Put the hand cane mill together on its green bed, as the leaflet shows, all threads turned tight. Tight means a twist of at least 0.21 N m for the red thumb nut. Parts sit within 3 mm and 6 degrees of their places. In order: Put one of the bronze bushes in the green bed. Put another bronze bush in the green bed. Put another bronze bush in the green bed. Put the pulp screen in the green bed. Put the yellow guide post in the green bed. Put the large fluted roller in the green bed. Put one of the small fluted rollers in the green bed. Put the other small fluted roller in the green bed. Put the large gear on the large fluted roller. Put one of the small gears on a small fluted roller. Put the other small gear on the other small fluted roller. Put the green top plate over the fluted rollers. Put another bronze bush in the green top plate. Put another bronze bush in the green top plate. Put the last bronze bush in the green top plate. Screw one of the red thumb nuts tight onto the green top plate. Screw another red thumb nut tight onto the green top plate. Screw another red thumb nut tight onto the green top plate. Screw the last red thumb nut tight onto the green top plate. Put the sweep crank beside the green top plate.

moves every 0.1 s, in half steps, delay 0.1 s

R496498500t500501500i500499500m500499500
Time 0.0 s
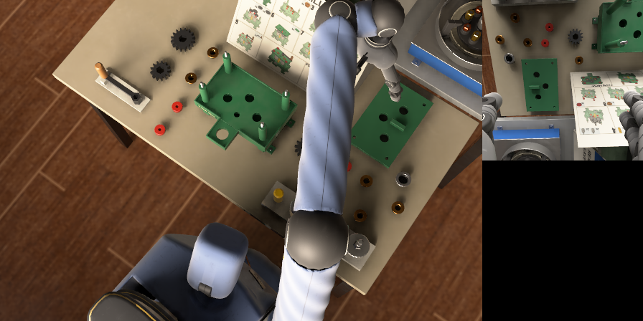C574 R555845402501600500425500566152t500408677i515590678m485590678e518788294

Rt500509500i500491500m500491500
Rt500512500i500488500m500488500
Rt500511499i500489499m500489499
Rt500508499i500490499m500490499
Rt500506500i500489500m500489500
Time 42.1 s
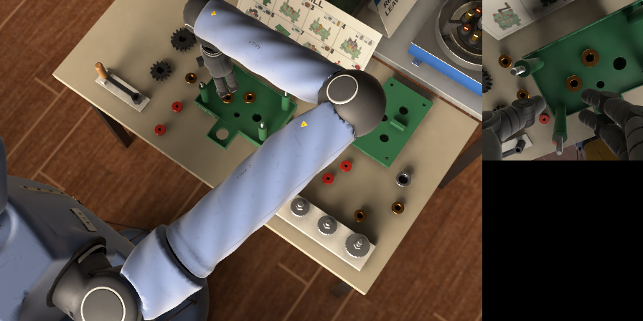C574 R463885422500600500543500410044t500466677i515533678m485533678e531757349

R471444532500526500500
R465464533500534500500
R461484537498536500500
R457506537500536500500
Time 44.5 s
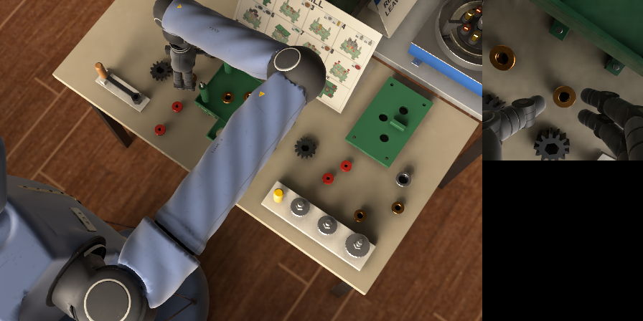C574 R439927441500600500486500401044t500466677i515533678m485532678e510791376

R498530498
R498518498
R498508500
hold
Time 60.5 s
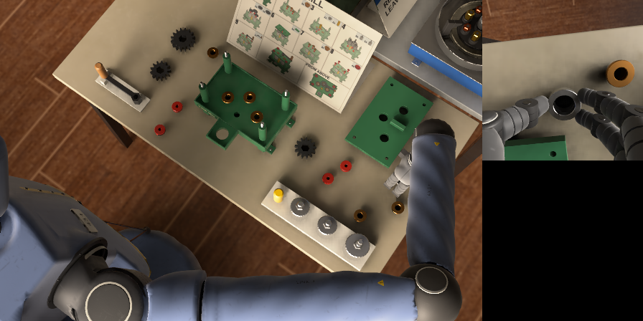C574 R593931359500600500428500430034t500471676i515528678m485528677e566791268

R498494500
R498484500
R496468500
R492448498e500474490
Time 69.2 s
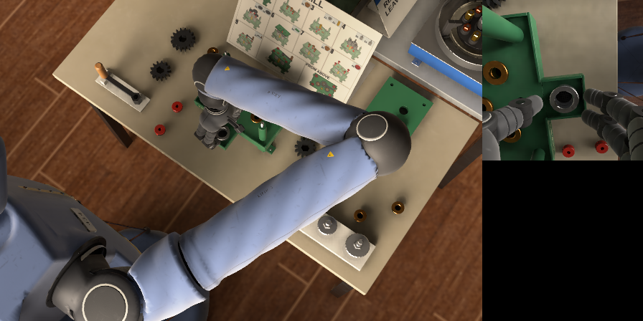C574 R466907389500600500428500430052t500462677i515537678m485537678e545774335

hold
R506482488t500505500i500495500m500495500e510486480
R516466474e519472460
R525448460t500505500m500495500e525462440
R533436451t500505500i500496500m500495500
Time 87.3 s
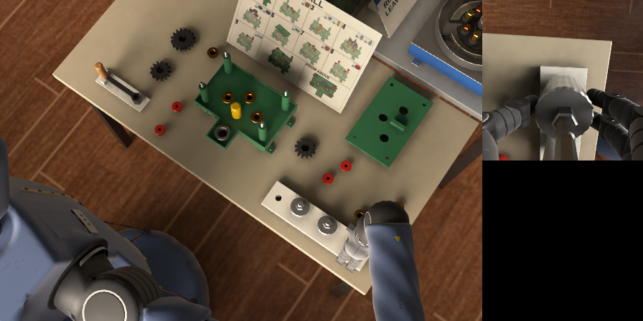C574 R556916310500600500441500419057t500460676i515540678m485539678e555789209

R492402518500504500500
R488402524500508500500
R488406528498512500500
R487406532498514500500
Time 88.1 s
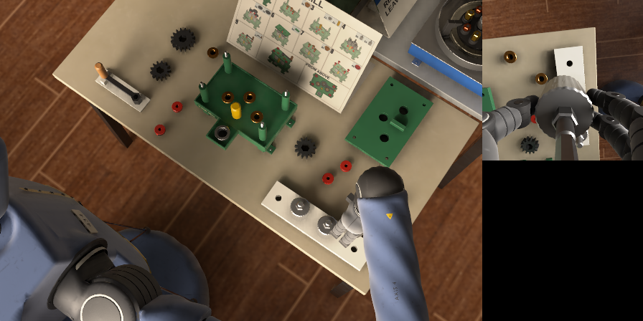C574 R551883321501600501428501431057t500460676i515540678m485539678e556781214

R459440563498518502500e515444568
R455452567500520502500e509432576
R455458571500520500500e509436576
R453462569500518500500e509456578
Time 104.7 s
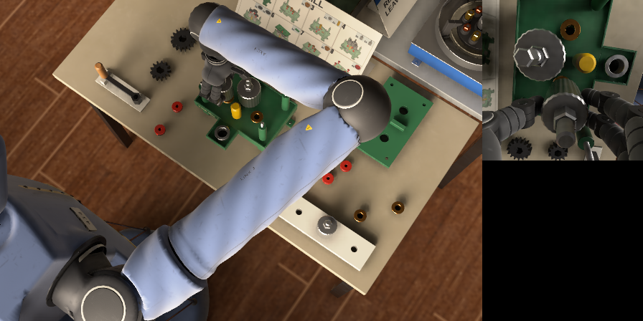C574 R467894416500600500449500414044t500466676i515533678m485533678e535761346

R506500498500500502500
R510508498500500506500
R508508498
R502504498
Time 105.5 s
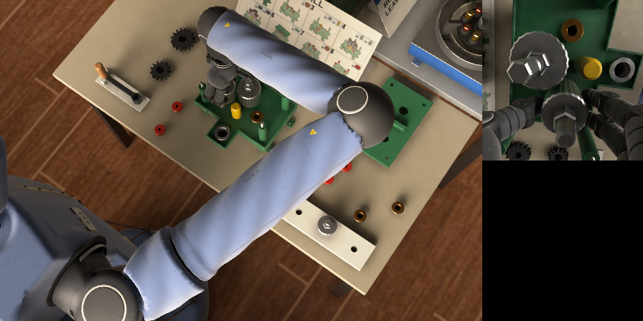C574 R469898416497600500449499414044t500466676i515533678m485533678e537765345

R498506498e502510500
R498504498e500508502
R498502500e500506502
R498498500e502508500
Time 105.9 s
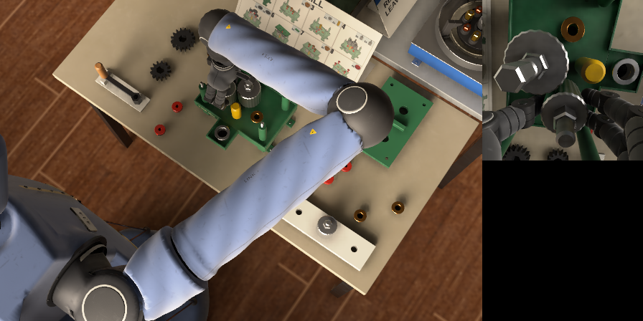C574 R469901416497600500449499414044t500466676i515533678m485533678e537767345

Re502504498
hold
hold
hold
R496498500t500511497i500491498m500491497
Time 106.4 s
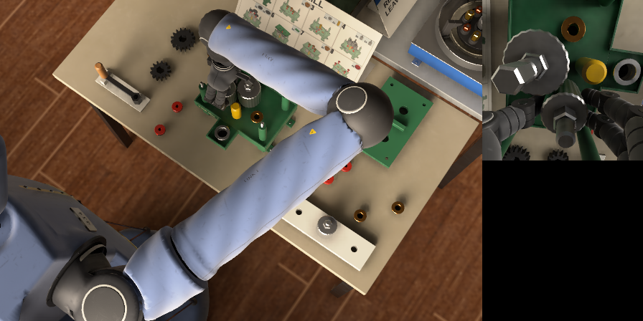C574 R469902416497600500449499414044t500466676i515533678m485533678e537767345

Rt500499500i500499500m500499500
Rt500498500i500501500m500501500
Rt500498500i500503500m500503500
Rt500497500i500504500m500504500
Rt500493500i500507500m500508500
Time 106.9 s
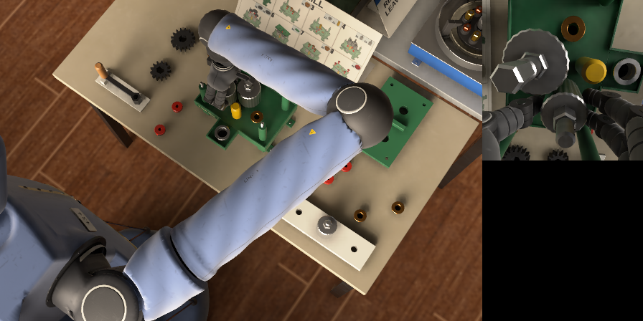C574 R469902416497600500449499414050t500463676i515536678m485535678e537767346

Rm500506500
R498498498
hold
hold
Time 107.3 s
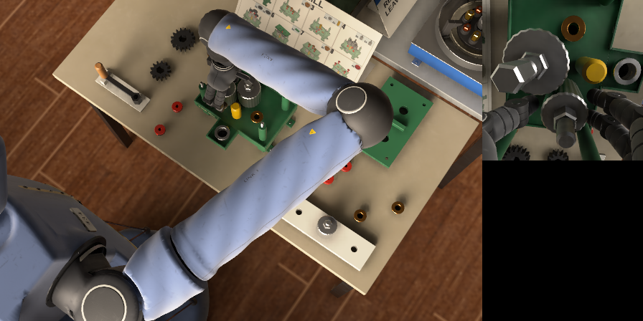C574 R469902416497600500449499414062t500457676i515542678m485542678e537767345

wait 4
R498492500
R498480500
R496462496
R496442492e504464482
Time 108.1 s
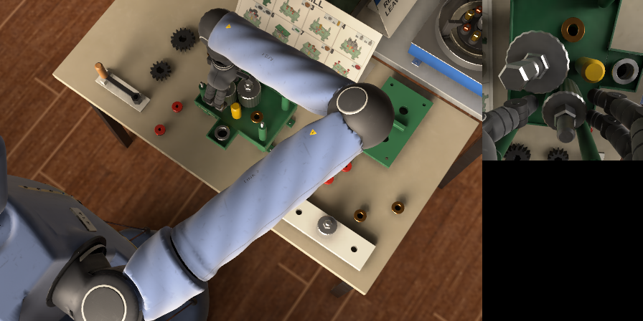C574 R469898416497600500449499414062t500457676i515542678m485542678e537765344

R496424482500504500500e506452472
R495410468500508500500e509442460
R501410450498510500500e517448446
R513420436498512498500e527456432
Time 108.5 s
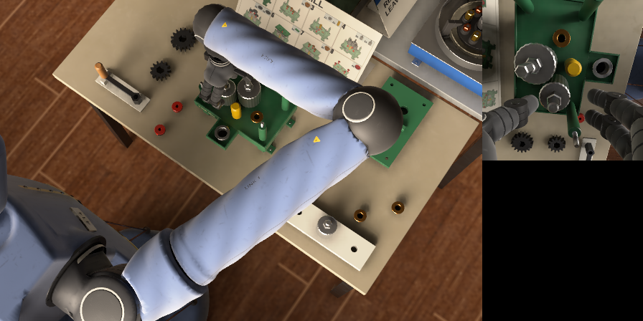C574 R469883411497600501445499416062t500457676i515542678m485542678e538756339

R529444424498514500500e535472421
R545474419498516500500e544490411
R557500415498516500500e548510407
R563514417498516498500e546522409
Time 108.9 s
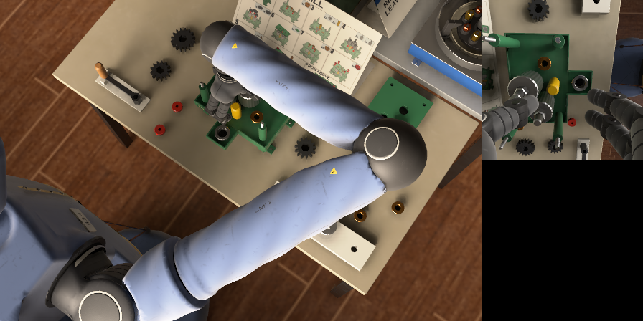C574 R478874392498600501435500424062t500457676i515542678m485542678e548749317

R563520421498516498500e544524407
R561522421498516500500e538526405
R563522421498516500500e536526399
R563522421498516498500
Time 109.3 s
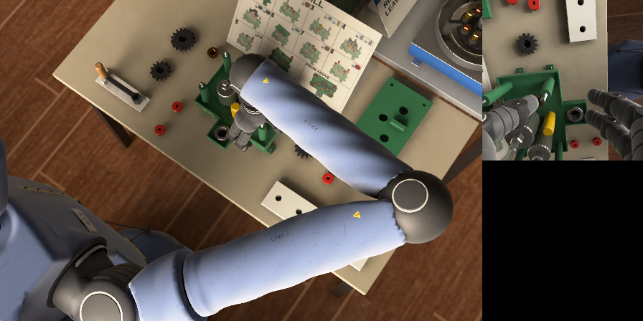C574 R493879375498600501427499432062t500457676i515542678m485542678e557754295

R563522421498516498500
R561524421498516498500e524532394
R563524421498516498500e518530392
R563522421498516498500e514534390
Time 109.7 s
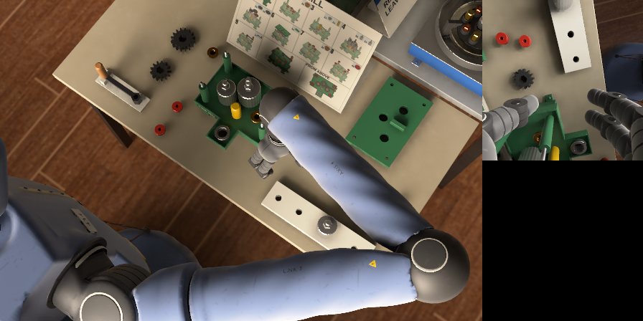C574 R506884360499600501420499440062t500457676i515542678m485542678e561759278

R561522421498516498500e510536388
R561524421500516498500e502538388
R563522423500516498500
R563522421498516498500
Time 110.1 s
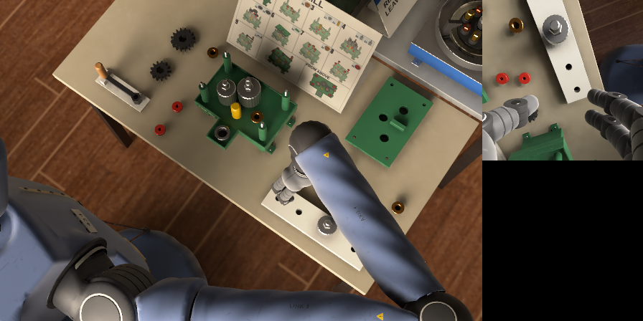C574 R520890342499600501413499450062t500457676i515542678m485542678e563766254

R561526423498512498500
R557530427498508498500e486540402
R545532443e487532424
R527532466e493524456
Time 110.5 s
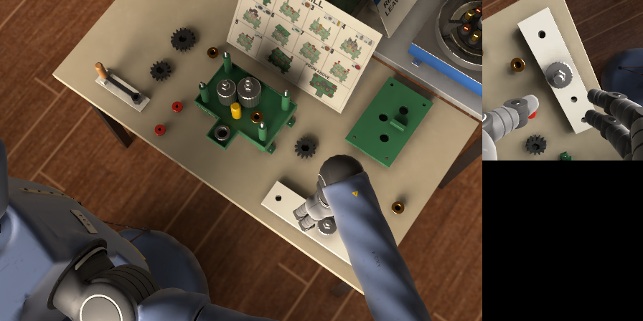C574 R533896326499600500409499458062t500457676i515542678m485542678e561776230

R510526484
R502510496
R498498500500500498500
hold
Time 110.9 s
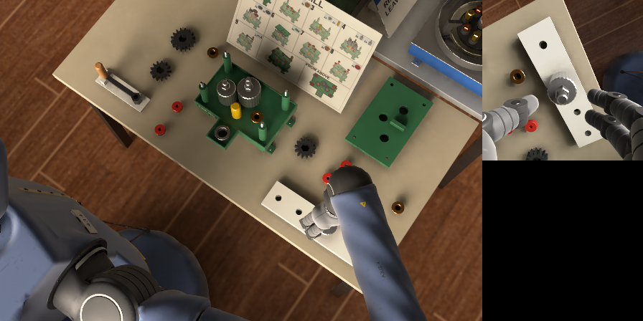C574 R536901323499600500410499457062t500457676i515542678m485542678e560779225

hold
hold
hold
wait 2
R498514502
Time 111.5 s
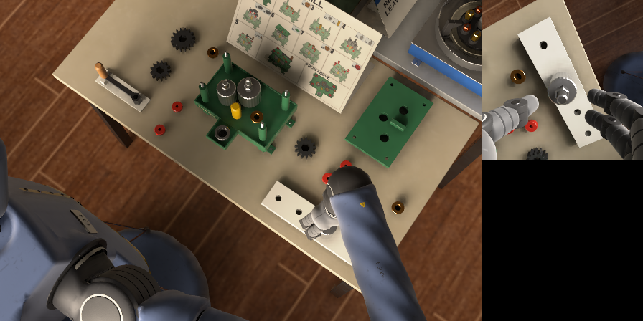C574 R536901323500600500410500457062t500457676i515542678m485542678e560779225

R498536502
R498556500
R498564500
R498558500
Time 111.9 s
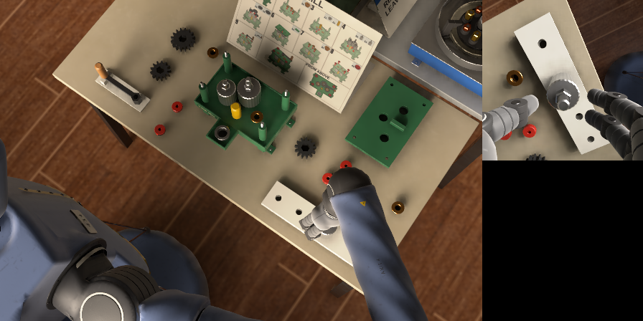C574 R536908324500600499410499457062t500457676i515542678m485542678e561781228

R498546498e502534498
R498530498502500498500e500532492
R496518498e498528486
Re498514490
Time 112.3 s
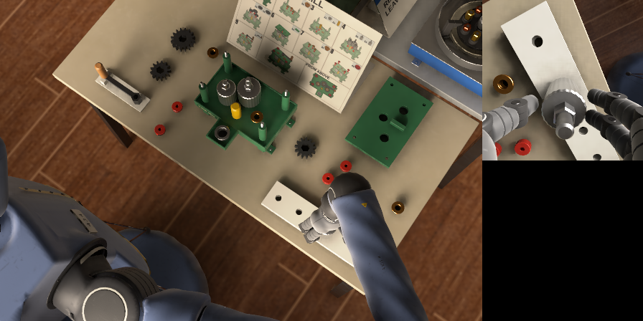C574 R537920324500600500410500457062t500457676i515542678m485542678e562788230

hold
hold
hold
R498498500t500504500i500496500m500496500
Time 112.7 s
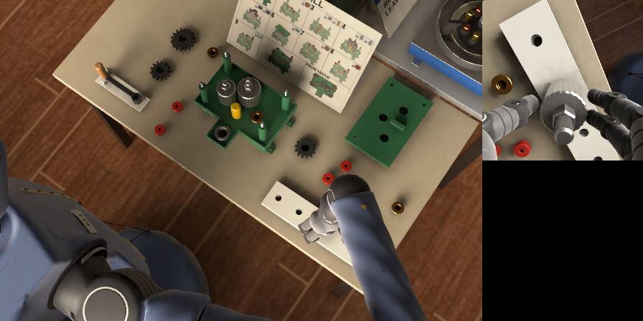C574 R536920324500600500410500457062t500457676i515542678m485542678e562788230

Rt500512500i500488500m500488500
Ri500488500m500488500
Rt500507500i500494500m500494500
Rt500505499i500496499m500497499
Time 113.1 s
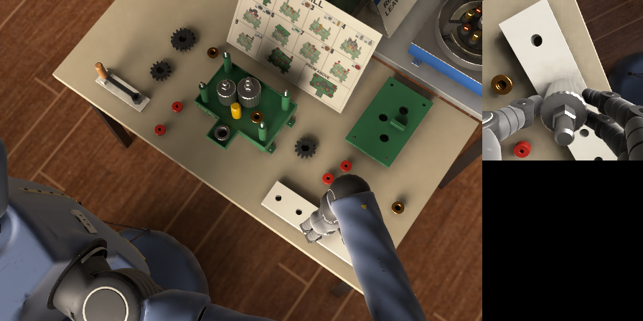C574 R536920324500600500410500457046t500465677i515534678m485533678e562788230

Rt500514496i500489497m500491497
Rt500523492i500483495m500484495
Ri500483495
Rt500524492i500481494m500482495
Ri500481495
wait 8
R498494498
R498484498
R498470500
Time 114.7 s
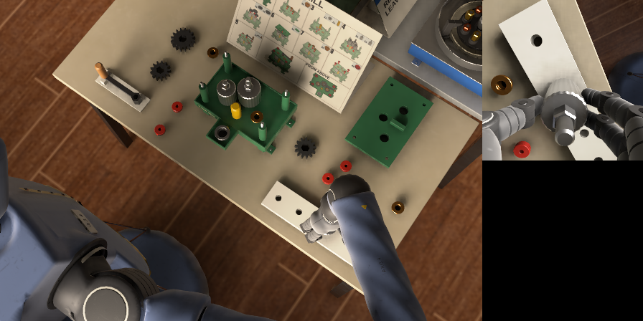C574 R537920323500600500410500457044t500466676i515533678m485532678e561789229

R496448504
R494432508
R488412516
R482402528e500466510
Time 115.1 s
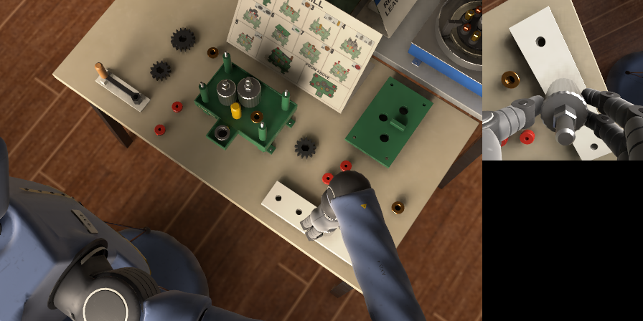C574 R536910324500600500410500457044t500466676i515533678m485532678e561787227

R475404538e504460528
R471410546e505460544
R467418553498496500500e509460552
R461426561500492500500e507460564
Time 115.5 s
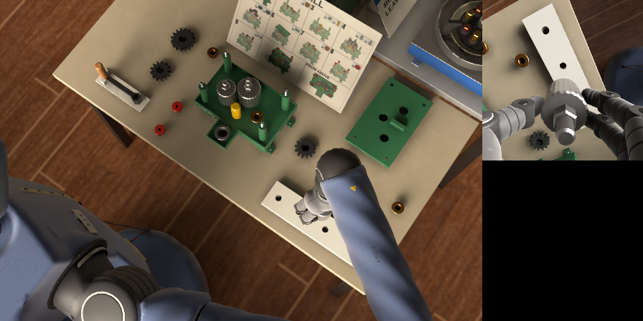C574 R530890334501600500410501456044t500466676i515533678m485532678e562776236

R457434569500488500500e505452578
R455440571500486502500e499434584
R455444573500484502500e495432584
R455446573500484500500e493448586
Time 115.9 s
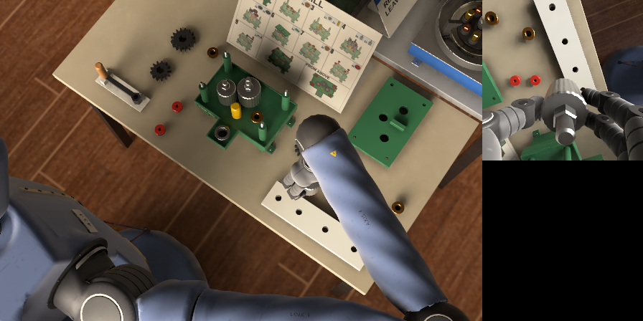C574 R522880347500600500414500449044t500466676i515533678m485532678e563767250

R453450573500484500500e493462582
R453450575500484500500e489456582
R453450575500484502500e477434582
R453448575502484500500e471432580
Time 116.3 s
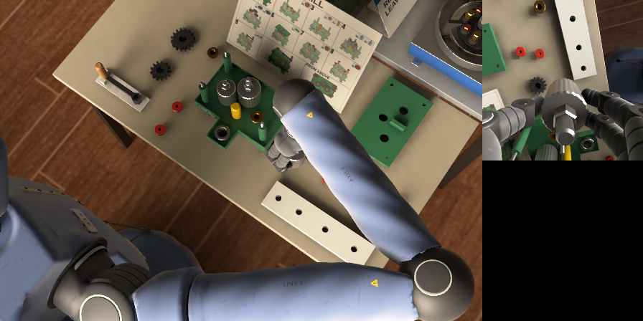C574 R512869366500600500422500438044t500466676i515533678m485532678e559751275

R453446573502484500500e473450574
R453448573500484500500e475464574
R453452575500484500500e475470574
R453460575502486500500e473474572
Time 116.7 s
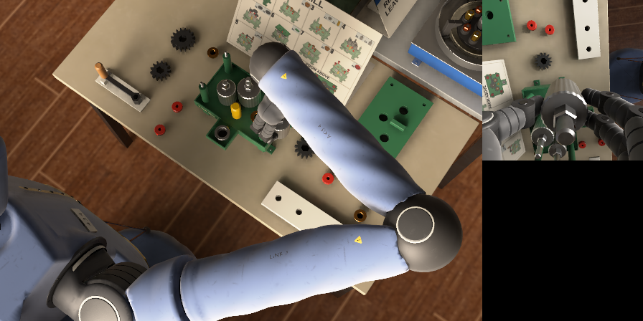C574 R502860382501600500430500429044t500466676i515533678m485532678e552741293

R451482575502490502500e473488578
R453512571500494500500e477506584
R463546551e487528572
R475572532502500500500e499546552
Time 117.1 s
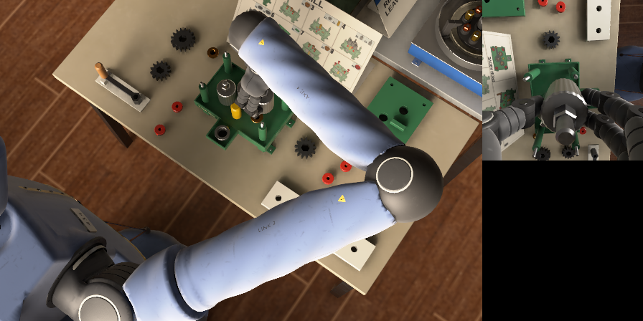C574 R493861396501600499434500425044t500466676i515533678m485532678e548740307

R486584514e507558536
R490586504e512564528
R490584502e516576524
R490574502e512570522
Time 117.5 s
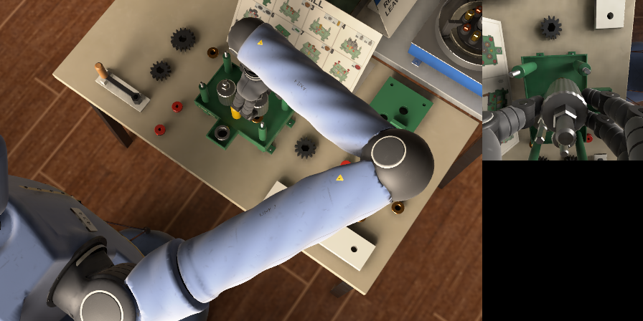C574 R490883400500600500434500425044t500466676i515533678m485532678e549755319

R494556502e508550514
R496536500e504532508
R496512498e504512498
Re502504496
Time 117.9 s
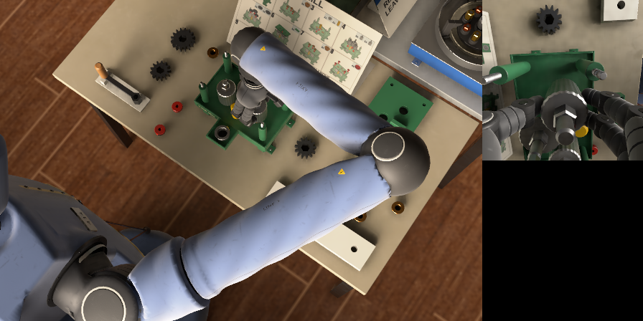C574 R490894400500600500434500425044t500466676i515533678m485532678e549762322

hold
hold
R494502504
R492510508
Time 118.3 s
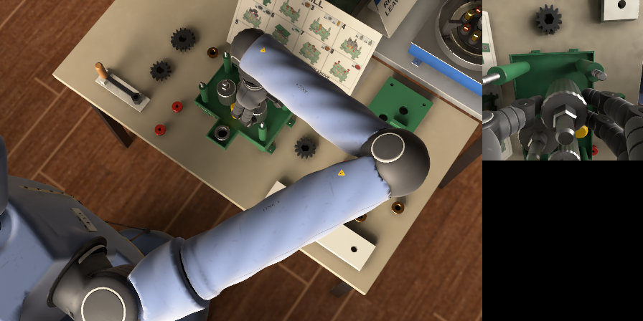C574 R490894400500600500434501425044t500466676i515533678m485532678e549762323

R492510506
R496504502
R498500500
R498500500
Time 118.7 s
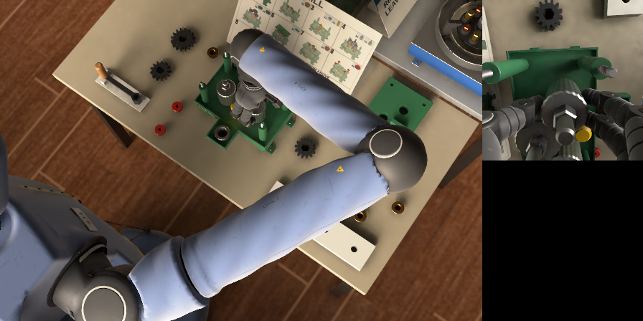C574 R489897401500600500434500425044t500466676i515533678m485532678e549764324

R496502500
R496506500
R498506500
R498506498e500508502
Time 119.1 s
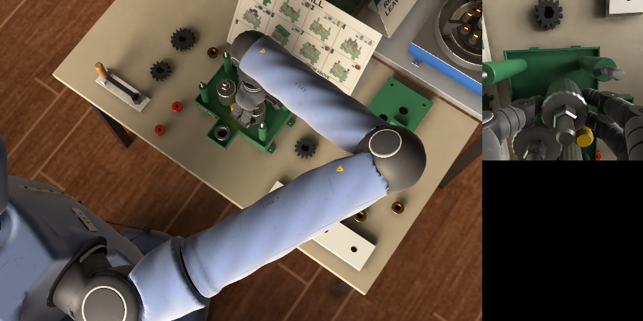C574 R489900401500600500434500425044t500466676i515533678m485532678e549766325

R496502498e498504504
R496498498e500504500
Re502502496
Rt500523493i500480494m500483496
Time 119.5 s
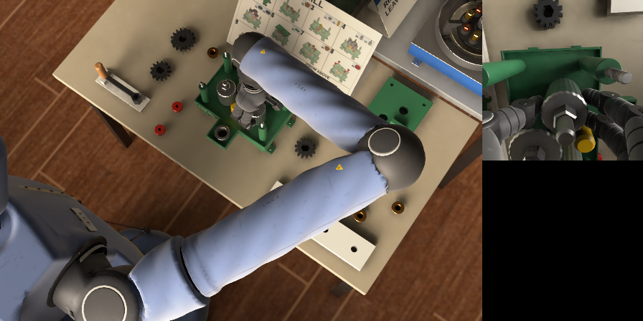C574 R489902401500600500434500425044t500466676i515533678m485532678e549767325

hold
hold
R496500500t500512497i500490497m500491498
Rt500500499i500499500m500499500
Rt500499500i500502500m500502500
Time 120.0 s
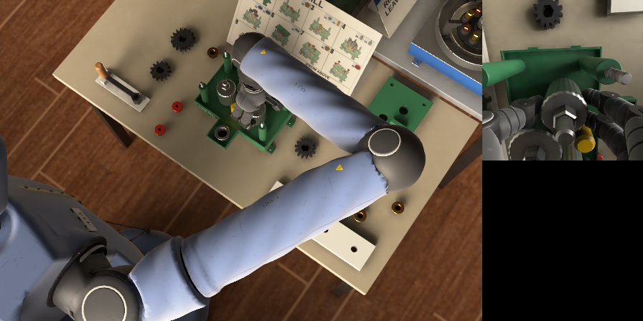C574 R489902401500600500434500425044t500466676i515533678m485532678e549767325

Rt500498500i500503500m500503500
R498498500t500497500i500504500m500504500
Rt500492500i500508500m500508500
Rt500484500i500515500m500516500
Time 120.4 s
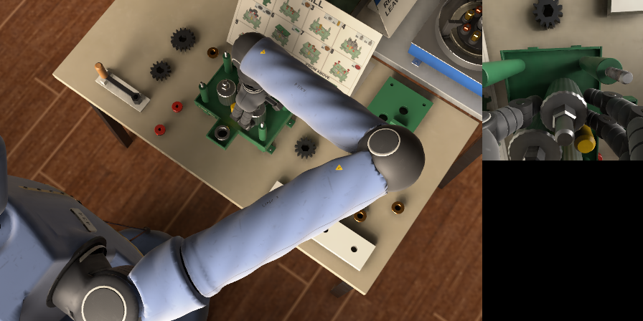C574 R489902401500600500434500425055t500461676i515539678m485537678e549767326

Rt500485500i500515500m500516500
hold
hold
hold
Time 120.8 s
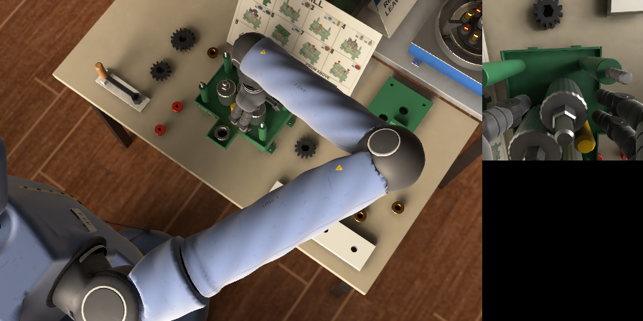C574 R489902401500600500434500425085t500446676i515553678m485553678e549767326

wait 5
R498492500
R498480500
R496462502
R492442504
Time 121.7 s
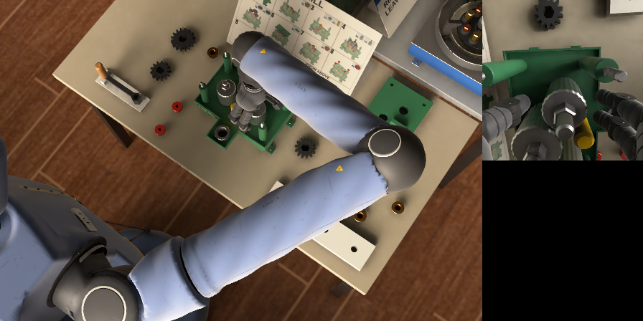C574 R489898401500600501434500425085t500446676i515553678m485553678e549765325

R486424514e490454498
R478410528e480444510
R469406537498504500500e474446520
R465410543498512500500e472454526
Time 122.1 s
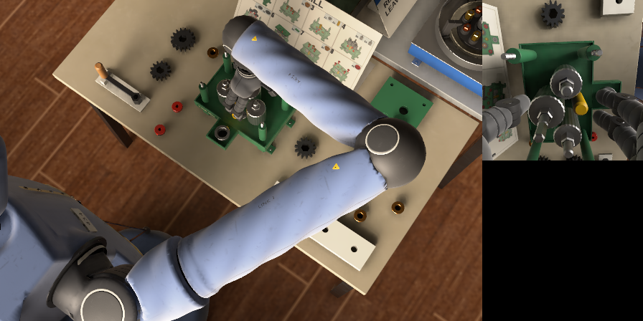C574 R486883405500600501433501425085t500446676i515553678m485553678e546756325

R455426553500520500500e465466539
R441452565500526500500e457482561
R433484573498528500500e453504577
R429510575498528500500e451522585
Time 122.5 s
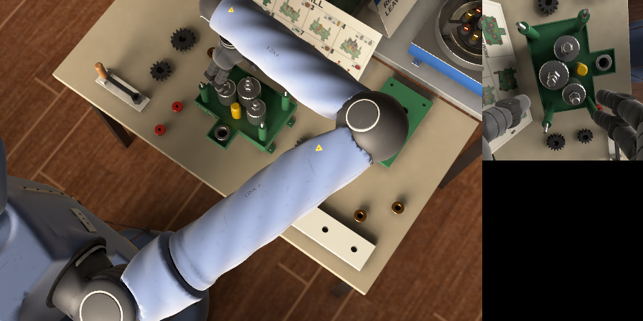C574 R474869420500600500421500439085t500446676i515553678m485553678e536748339

R429530571500530500500e451532583
R431536569502530500500
R431540567502528500500
R431542567502528500500
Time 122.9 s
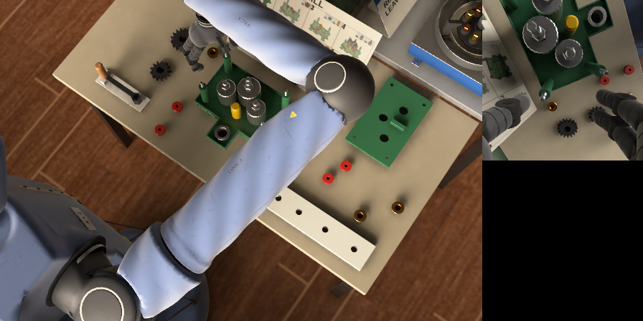C574 R461876434500600499410500456085t500446676i515553678m485553678e527753353

R433542569502528498500
R433542569502528498500e437544571
R431542569502528500500e435544567
R431544567502528500500
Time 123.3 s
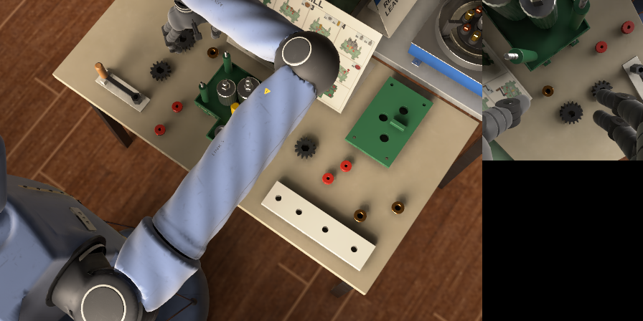C574 R445887451500600499402500479085t500446676i515553678m485553678e510765373

R437546567502528500500
R443552567502526500500
R453564563502520500500
R467576557502510498500
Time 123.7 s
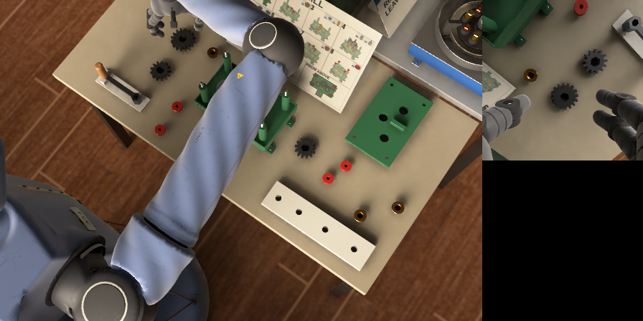C574 R432899465499600499400499497085t500446676i515553678m485553678e495778385

R485586548502504498500e451562533
R501590534e468560521
R508580522e478556514
R506562510
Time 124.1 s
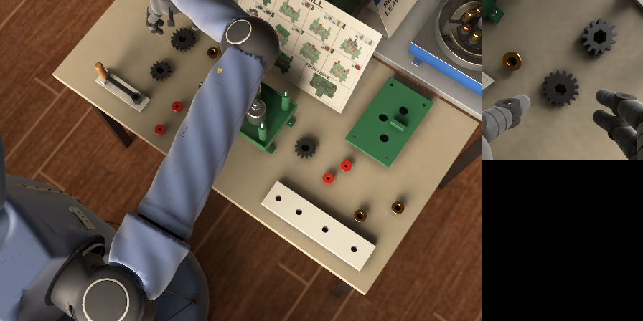C574 R431916473500600498400500499085t500446676i515553678m485553678e487787390

R504536504
hold
hold
R498496498502500500500
